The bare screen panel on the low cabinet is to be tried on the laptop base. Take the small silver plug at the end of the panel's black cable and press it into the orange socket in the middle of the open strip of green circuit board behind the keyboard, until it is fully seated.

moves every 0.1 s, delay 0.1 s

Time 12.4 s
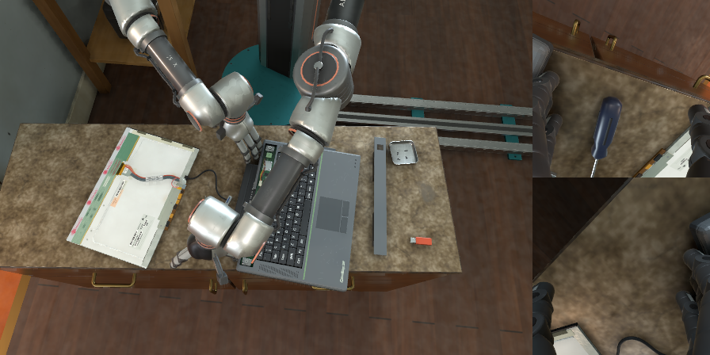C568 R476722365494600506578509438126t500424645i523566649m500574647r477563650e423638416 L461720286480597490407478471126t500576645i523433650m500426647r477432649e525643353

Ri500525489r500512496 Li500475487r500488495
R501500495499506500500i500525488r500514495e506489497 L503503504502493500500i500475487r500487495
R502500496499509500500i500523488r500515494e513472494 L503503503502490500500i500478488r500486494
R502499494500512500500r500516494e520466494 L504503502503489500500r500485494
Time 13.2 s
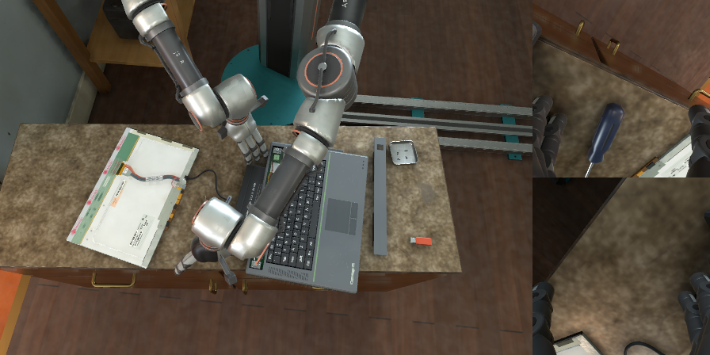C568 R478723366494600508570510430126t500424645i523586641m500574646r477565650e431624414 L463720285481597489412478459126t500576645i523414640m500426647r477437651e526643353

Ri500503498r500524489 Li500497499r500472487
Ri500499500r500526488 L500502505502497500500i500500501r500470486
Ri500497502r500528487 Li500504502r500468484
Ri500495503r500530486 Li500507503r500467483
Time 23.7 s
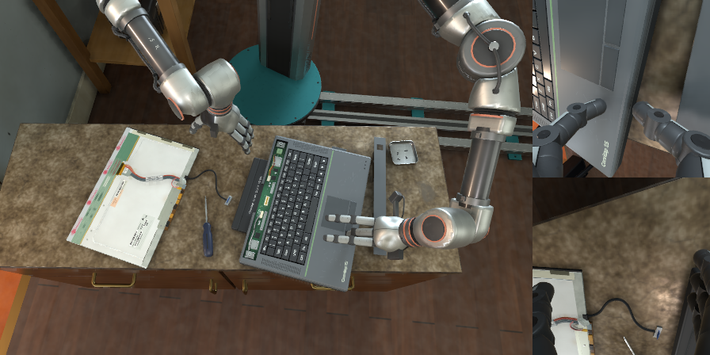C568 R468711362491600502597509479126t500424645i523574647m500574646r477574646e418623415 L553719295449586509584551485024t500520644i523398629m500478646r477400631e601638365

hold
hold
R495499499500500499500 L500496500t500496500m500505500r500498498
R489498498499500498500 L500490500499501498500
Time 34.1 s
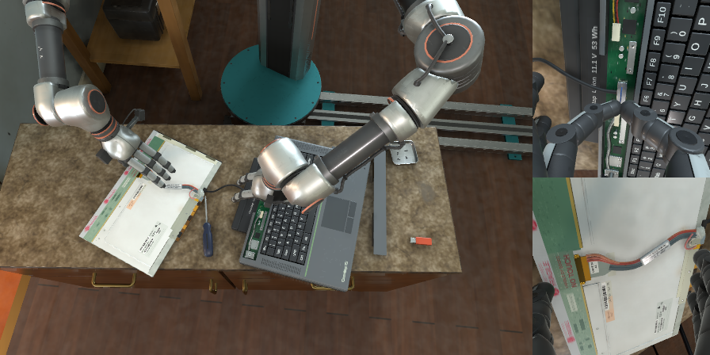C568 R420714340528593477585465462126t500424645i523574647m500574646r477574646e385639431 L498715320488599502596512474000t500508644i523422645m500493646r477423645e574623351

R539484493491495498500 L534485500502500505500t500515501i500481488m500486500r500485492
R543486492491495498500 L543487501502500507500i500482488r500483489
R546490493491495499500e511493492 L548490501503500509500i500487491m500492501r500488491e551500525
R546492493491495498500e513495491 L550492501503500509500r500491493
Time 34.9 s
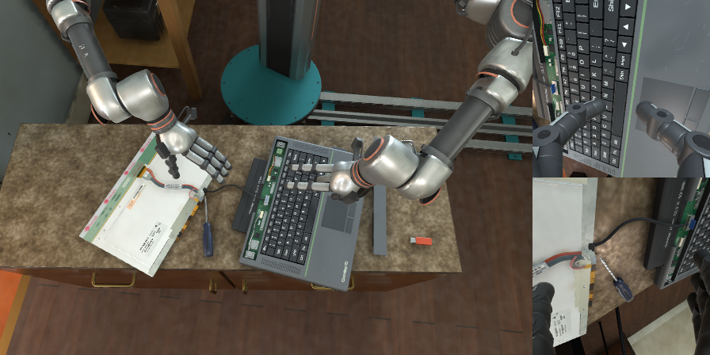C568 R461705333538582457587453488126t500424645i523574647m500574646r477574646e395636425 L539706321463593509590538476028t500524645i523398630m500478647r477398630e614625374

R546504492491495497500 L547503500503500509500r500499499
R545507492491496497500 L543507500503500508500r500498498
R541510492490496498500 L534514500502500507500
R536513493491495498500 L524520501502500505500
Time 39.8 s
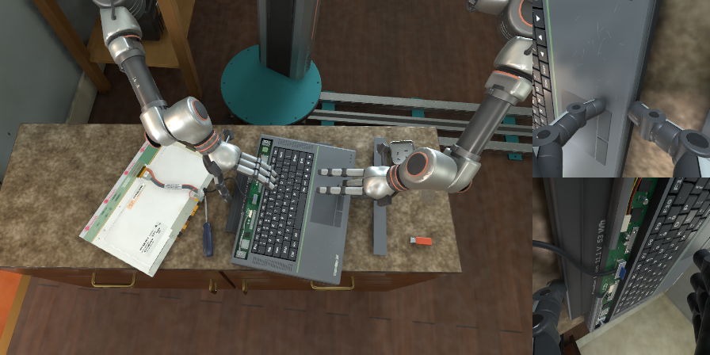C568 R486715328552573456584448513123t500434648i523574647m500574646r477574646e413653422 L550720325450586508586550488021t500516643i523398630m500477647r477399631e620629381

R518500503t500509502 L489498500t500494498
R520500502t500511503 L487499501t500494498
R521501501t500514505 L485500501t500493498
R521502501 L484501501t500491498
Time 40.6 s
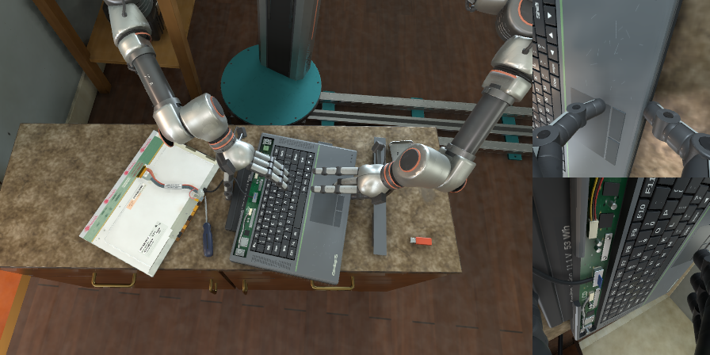C568 R492715327549576456586451511126t500411638i523574647m500574646r477574646e419651420 L547719325452587507586549488036t500531645i523398630m500477647r477399631e619629380

Rt500541515 Lt500478497
Rt500544515 Lt500475496
R516502502t500548516 Lt500473495
Rt500549515 L487504502501501504500t500471494
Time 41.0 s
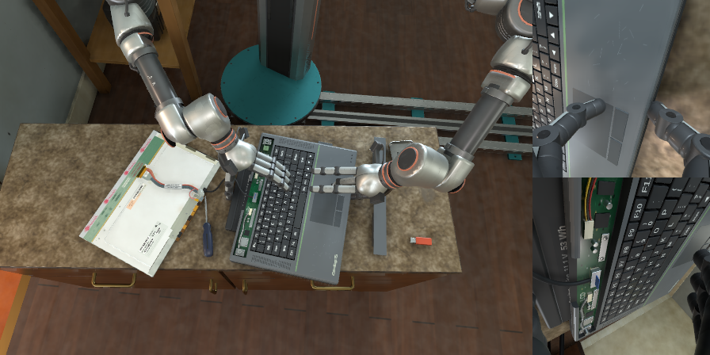C568 R493715327548576456587452510126t500410637i523574647m500574646r477574646e421650419 L546719326453588507587548488039t500534646i523398630m500477647r477399631e619629379

Rt500549515 Lt500470493
Lt500468492
R516502503t500548515 L487504501t500467492
R510502504 L491504501t500467491
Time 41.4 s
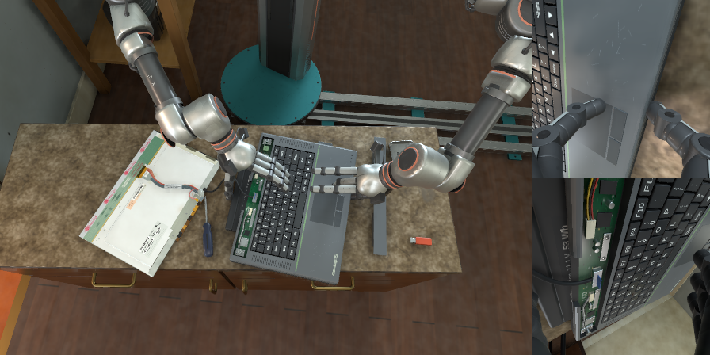C568 R493715327547576456587452510126t500412638i523574647m500574646r477574646e421650419 L547719325452588507587548488037t500532646i523398630m500477647r477399631e619629379

R503502505 L495504500
R497502505 L498503499t500470490
R494501505 L500501499
R492501504 L501500499500502503500
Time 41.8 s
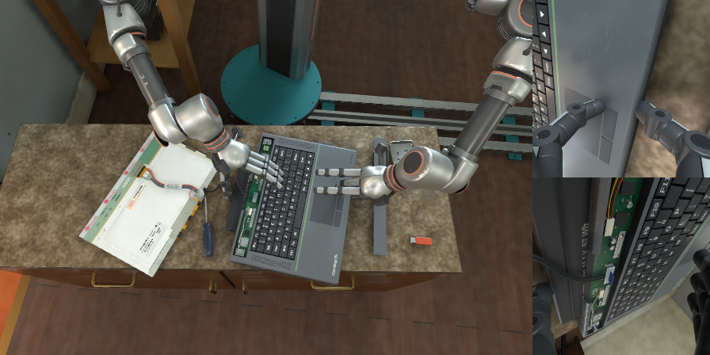C568 R487715328549575457586450512126t500429647i523574647m500574646r477574646e415652421 L550720325451587508586549488024t500519644i523398630m500477647r477399631e620629380

R492500504501499495500 L503498498500503502500
R494499504502501496500t500522504 L503498499500503502500t500484493
R497498505503502498500t500515502 L502498500500503502500t500490495
R501498507503502499500t500508501 L501498502500503501500t500494497
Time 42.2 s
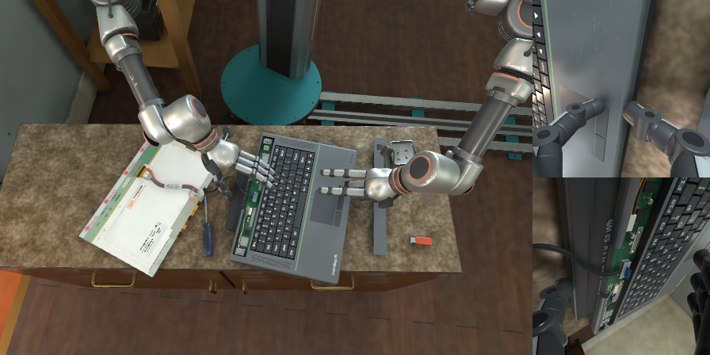C568 R483716329551575458585448509112t500444651i523574647m500574646r477574646e411652422 L552720324450586510584551484014t500509641i523398630m500477647r477399631e620629380

R504499509504503499500t500502500 L499499503500503500500t500499499
R507500511504503499500t500497499 L499499502500502500500t500503500
R508500512504503500500t500494498 Lt500506501
R507500510503502500500t500491498 L499500501t500508502
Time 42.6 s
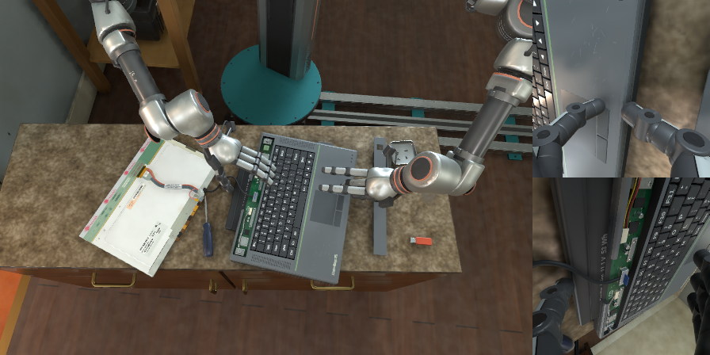C568 R485716332549577459585447503115t500442650i523574647m500574646r477574646e410650422 L552720325450586511584551482015t500510641i523398630m500477647r477399630e620629380

R506500506502501500500t500490497 L499501501t500509503
Rt500489497 Lt500510503
R501500501t500490496 Lt500509503
Rt500492497
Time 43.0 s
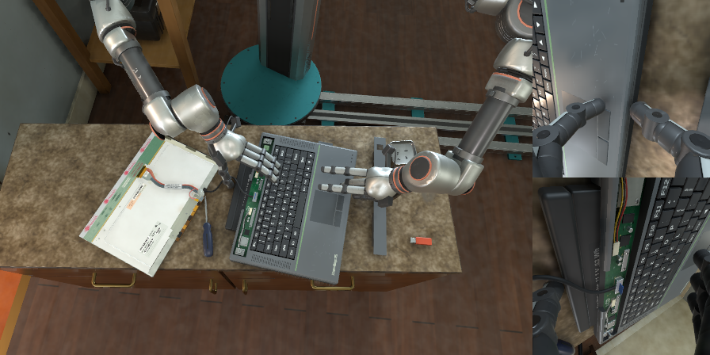C568 R487716335548578460585448501125t500431648i523574647m500574646r477574646e410648421 L551720325450586511584551482024t500519643i523398630m500477647r477399630e620629380

hold
hold
R503500500t500498499 L498500500499501500500
R505500501500501500500 L496499500
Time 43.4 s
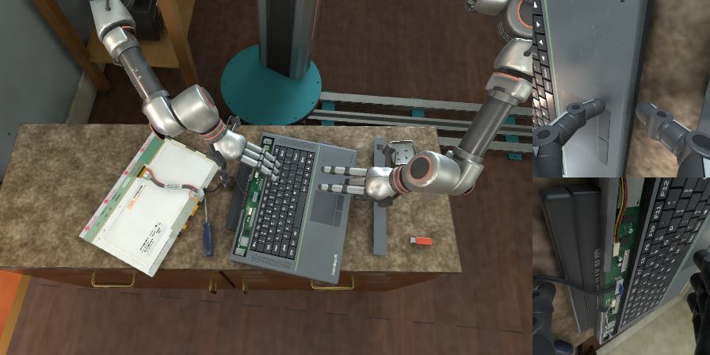C568 R487715335549578460585447501126t500425645i523574647m500574646r477574646e410648421 L551720325450586511584551481029t500524645i523398630m500477647r477399630e620629380

R508500500 L494499500
R509500498 L494500501
R510501497 L493500501e497498495
R512500497 L492500502
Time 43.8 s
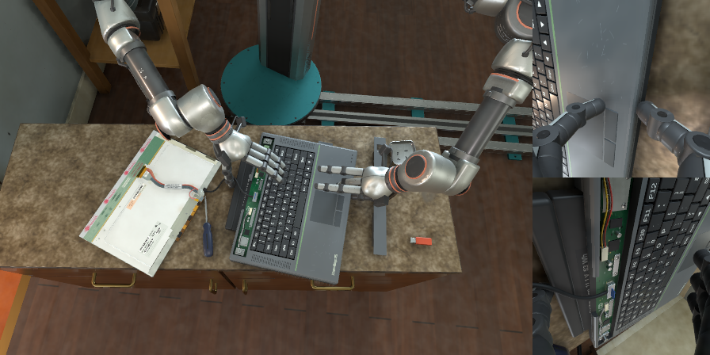C568 R490716334548578460585447500126t500423644i523574647m500574646r477574646e412648421 L549720326450586511584551481030t500524645i523398630m500477647r477399630e619629380

R513500497t500503502 L491500502
R514501497t500507504 L491501502
R514501497t500512506 L490501502t500493499
R514501497t500517508 L489502502t500490499
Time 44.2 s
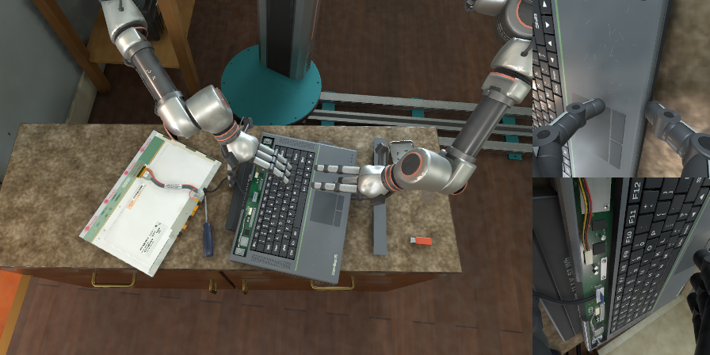C568 R494715333546579460586449498126t500410637i523574647m500574646r477574646e417647419 L547719326451587510584550481038t500533646i523398630m500477647r477399630e619629379

R514501498t500522511 L489503502501501502500t500487498
R514501498t500527513 L489503503t500484498
Rt500532515 Lt500481497
Rt500534515 Lt500479497
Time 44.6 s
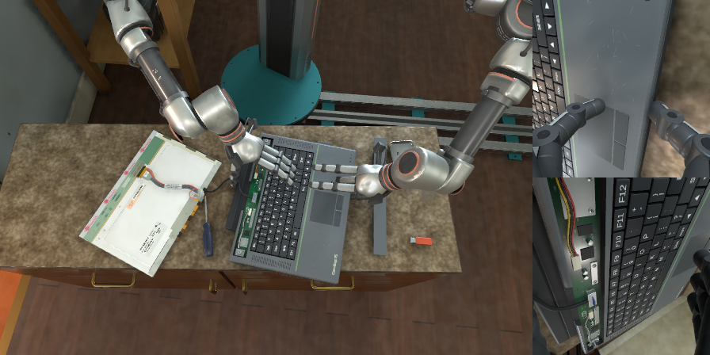C568 R496715333545580459587450498126t500410637i523574647m500574646r477574646e420647418 L546719326451587511585550481040t500535646i523398630m500477647r477399630e618629378

Rt500536514 Lt500477496
Rt500537514 Lt500476496
Rt500538513 Lt500475495
Rt500539512 Lt500475494
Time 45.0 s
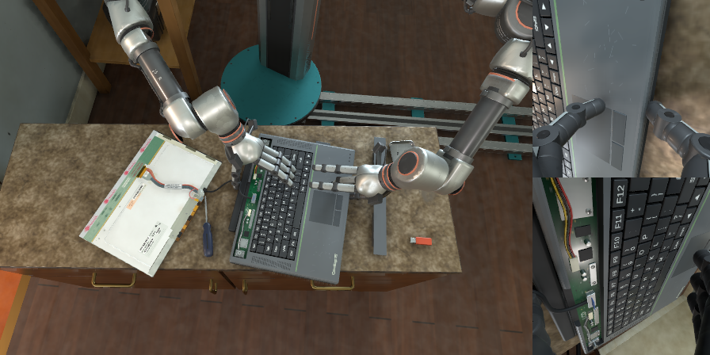C568 R496716332545580459587450498126t500416641i523574647m500574646r477574646e420647418 L546719326452587511585549481037t500531646i523398630m500477647r477399630e618629378

Rt500539512 Lt500474494
R505500502t500539511 L492501501t500473493
R499499503t500539511 L495501501t500472493
R494499504499498495500t500537510 L499500500t500472492
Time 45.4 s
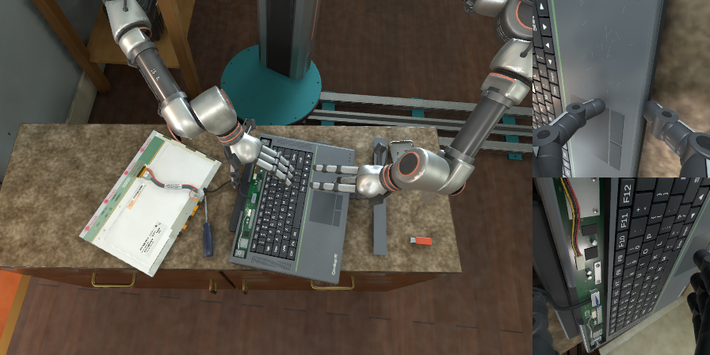C568 R494716333545580459587451498126t500422644i523574647m500574646r477574646e419647418 L547720326452587511585550481034t500529646i523398630m500477647r477398630e618629378

R491499504 L503500499
R490498504497498496500t500528506 L505499499500500502500t500477492
R489498503495498497500t500521504 L505498499
R490498498494498497500t500514502 L503498500500499501500t500487494
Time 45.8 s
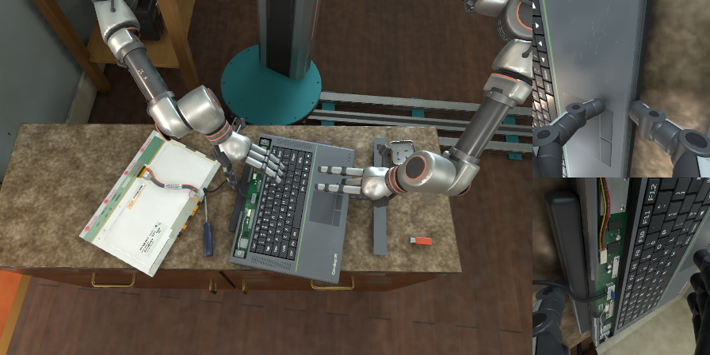C568 R488716334548576457585448502113t500443651i523574647m500574646r477574646e410648421 L550720325450586511584551481018t500512643i523398630m500477647r477398630e619629380

R492499491493497498500t500506501 L502498500t500492496
R494500487492497498500t500499500 L500499500t500497497
R497501487492498498500t500493498 L498500500500499500500t500502499
R501501490493498499500t500489497 L496501500t500506501
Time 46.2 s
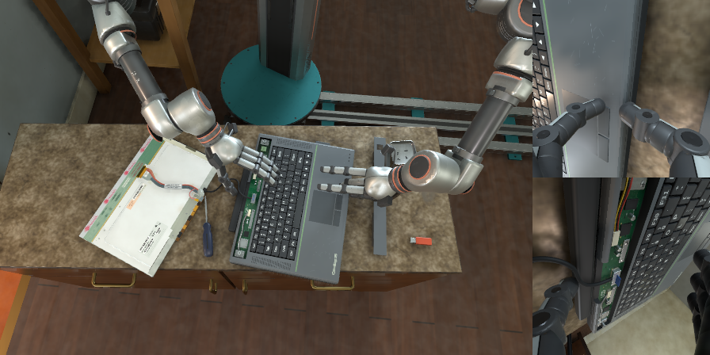C568 R485715330551571452584446510110t500446652i523574647m500574646r477574646e409652423 L551720325450586511584551482013t500507640i523398630m500477647r477398630e620629380

R505500494493498499500t500486496 L495500501t500509503
R509500497495499499500t500485496 L493501502t500510504
R511501499497500499500t500486495 L491501502t500511504
R511501497t500488496 L489502501t500511504
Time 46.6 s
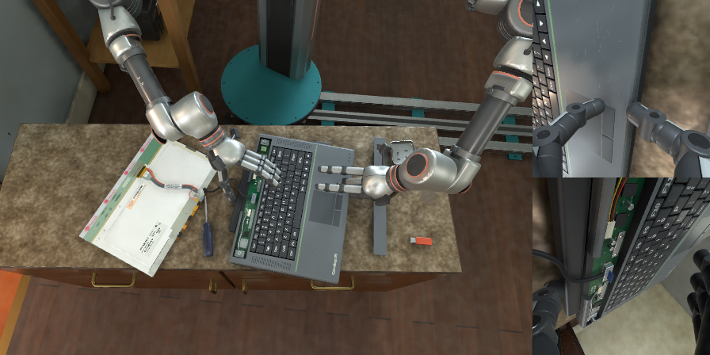C568 R489715328553566447583446516126t500429647i523574647m500574646r477574646e411656424 L549719326450586510584551482023t500518642i523398630m500477647r477398630e620629380

R511501495499499500500t500492496 L487503501t500509503
R510500493500498500500t500496498 L487502499500499501500t500505502
R509500492500498499500 L488502498500498501500
R508501491500498499500t500505502 L490501497t500496500
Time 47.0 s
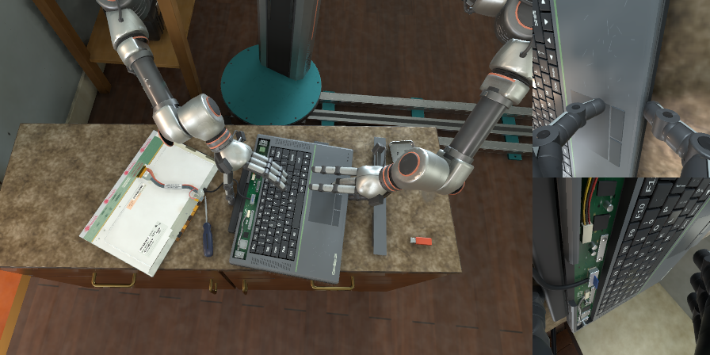C568 R492715325553567448583447517126t500414640i523574647m500574646r477574646e416657422 L545719325450586509585551484037t500532646i523398630m500477647r477398630e618629378

R507501490499497499500t500509505 L492501496501499501500t500493500
R506501491t500513507 L493502495500498501500t500491499
R505501492500497498500t500517509 L494502495t500489499
R505501494500497498500t500521510 L495501495500499502500t500488499
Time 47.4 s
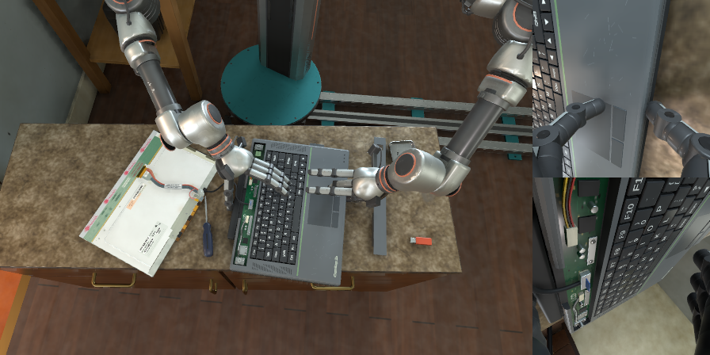C568 R493715322553567448583448518126t500410637i523574647m500574646r477574646e421658422 L544719324450586508585550486038t500532646i523398630m500477647r477398630e617629377

R506501496500497498500t500524511 L495501495t500487498
Rt500526512 Lt500486498
R507500499t500528512 L495501497t500485497
R507500500t500530512 Lt500483497
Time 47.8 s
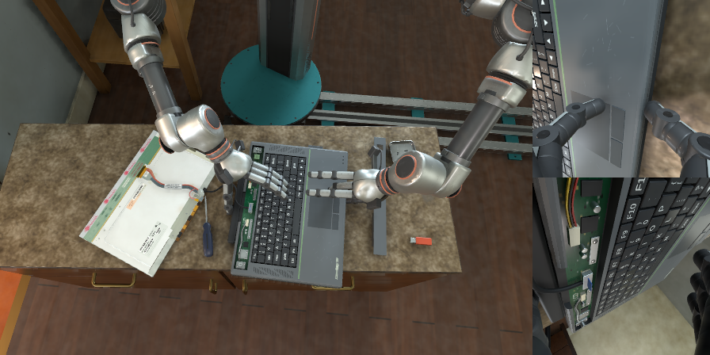C568 R492716320553568449584448519126t500413639i523574647m500574646r477574646e424658422 L544719323450586508585551487036t500531646i523398630m500477647r477398630e617629377

Rt500531512 Lt500483496
Rt500533512 Lt500482496
Rt500534512 Lt500482496
R509499502t500536512 Lt500481495
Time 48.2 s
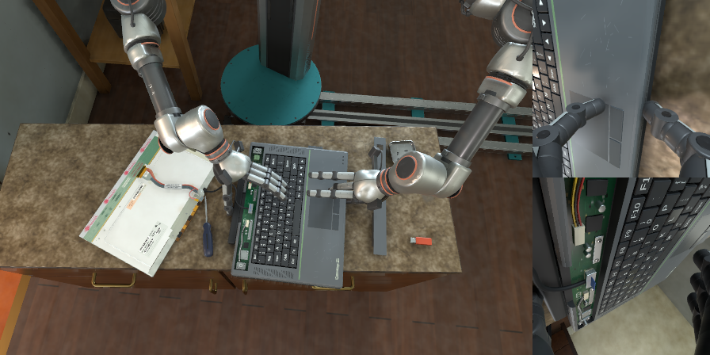C568 R491716319553568449584449519126t500416641i523574647m500574646r477574646e424658421 L544720323450586508585550487035t500529646i523398630m500477647r477398630e617629377

R504499503t500537511 L495500499t500480495
R498499503t500537511 L497500499
R494499504 L501499498t500480494
R491497505 L505497498t500481494
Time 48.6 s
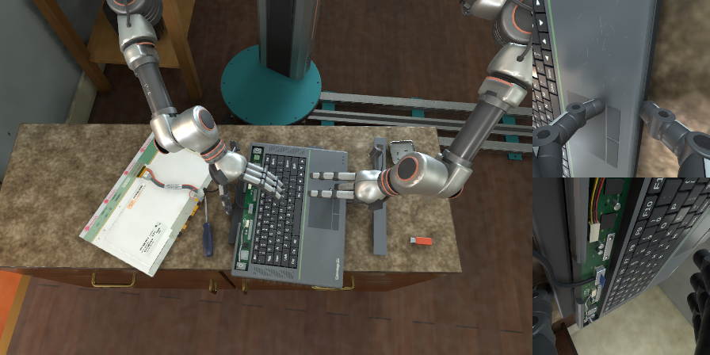C568 R488716320554567449583448520126t500429647i523574647m500574646r477574646e421659422 L546720322450586508585551487029t500524645i523398630m500477647r477398630e617629377

R489494505500498497500 L508496498
R488491505t500518503 L509493499
R490490504502501500500t500510501 L507488500t500494498
R491490505505503503500t500501500 L505484500500499500500t500505502
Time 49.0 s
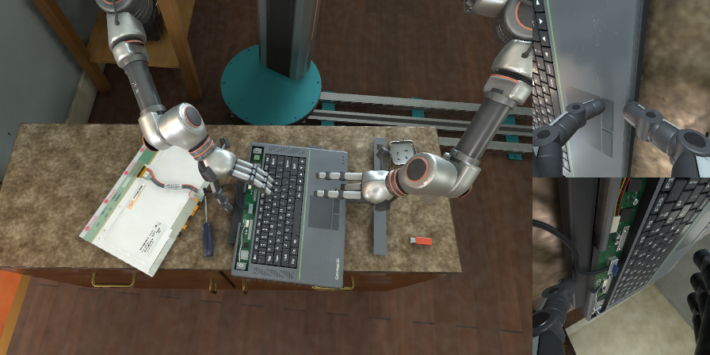C568 R482713321555567450583447519107t500449652i523574647m500574646r477574646e414657423 L549717322449586508584552486015t500509641i523398630m500477647r477398630e619629379

R487488509508505506500t500482496 L505478500t500513504
R482487514511507509500t500477494 L505471500t500514504
R478489517513508510500t500479494 L507467502
R478492519514509510500 L508465503t500506501
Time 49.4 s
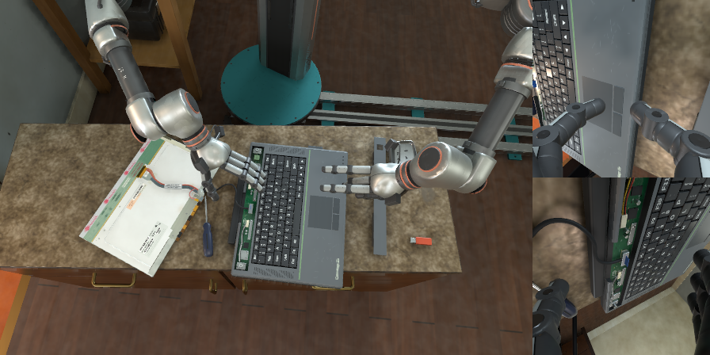C568 R476709326543578454589454506122t500434649i523574647m500574646r477574646e409647421 L551707322449586507585552487025t500520644i523398630m500477647r477398630e622627383

R477495520514509511500t500493497 L508467503
R477497520514509511500 L509470503
R478500520514509511500 L508473504
R479502520514509511500 L506478503
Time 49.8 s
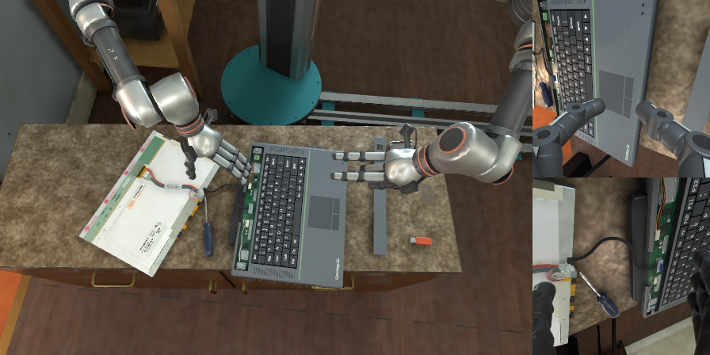C568 R465707336522592468594471483126t500425645i523574647m500574646r477574646e405631419 L555691324449586507585552487029t500524645i523398630m500477647r477398630e627625389

R480505520514509511500 L505484502
R480509519514509510500 L504489502
R481513518514508510500
R483516517514508511500
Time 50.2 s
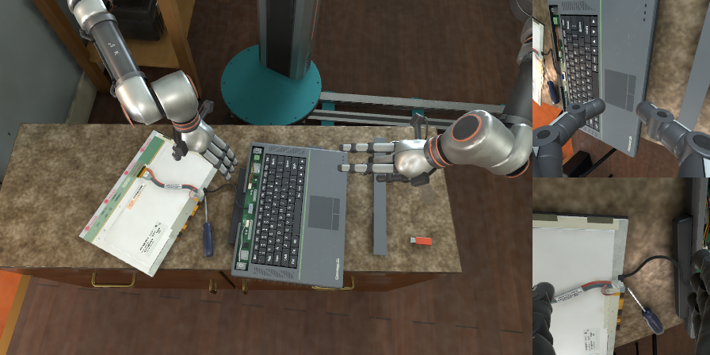C568 R457710344507598483594488468126t500425645i523574647m500574646r477574646e407627419 L557686325449586507585552487029t500524645i523398630m500477647r477398630e628624391

R487519513514509511500 L500500500
R492521509513509510500
R496519505509506508500
R499516503505504505500
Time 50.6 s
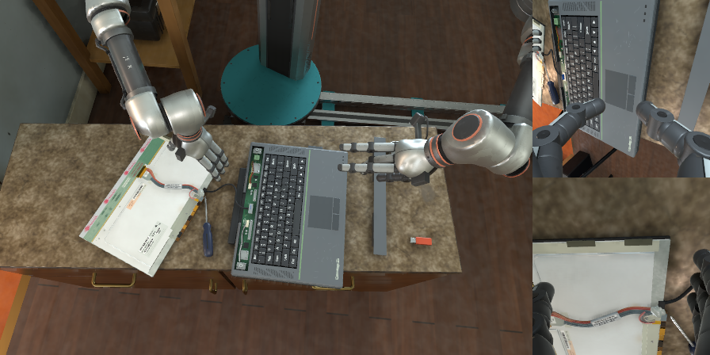C568 R451719349491600503590509456126t500425645i523574647m500574646r477574646e417632416 L557686325449586508585552487029t500524645i523398630m500477647r477398630e628624391

R500511501503502503500
R500507501
R498503501
R495501502
